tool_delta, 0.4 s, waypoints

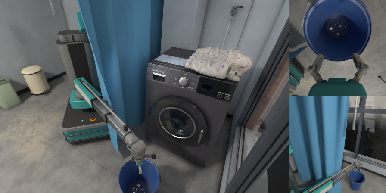R -29 922 535, 0 100 -1, 17 -1 -99, 70. Camera 1292, 0 57 82, 100 -1 0

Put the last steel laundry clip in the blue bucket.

R500500456
